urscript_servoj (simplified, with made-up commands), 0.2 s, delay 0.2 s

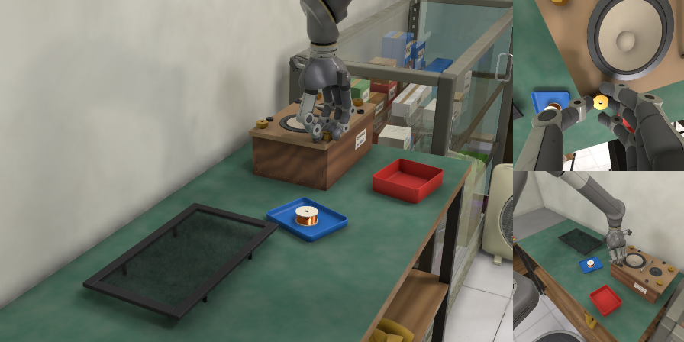R joints -7 45 -35 102 18 52 71, 575 -193 146, -3 -3 -100, -61 -79 4, 22, tips 0 -20 175, 30 10 174, 0 26 178, -30 10 174. Torso joints 843. Base. Camera 379 1218 683, 22 -88 -41, -97 -24 -1
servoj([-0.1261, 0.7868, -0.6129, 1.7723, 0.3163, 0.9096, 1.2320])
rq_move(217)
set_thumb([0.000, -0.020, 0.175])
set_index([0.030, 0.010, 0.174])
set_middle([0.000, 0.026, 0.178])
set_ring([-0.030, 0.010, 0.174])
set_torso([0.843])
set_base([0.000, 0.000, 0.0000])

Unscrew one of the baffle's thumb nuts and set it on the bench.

servoj([0.0462, 0.7043, -0.3824, 1.8093, 0.1370, 0.7883, 0.5435])
rq_move(242)
set_thumb([0.000, -0.009, 0.171])
set_index([0.030, 0.012, 0.175])
set_middle([0.000, 0.012, 0.175])
set_ring([-0.030, 0.012, 0.176])
set_base([0.000, 0.000, -0.0005])
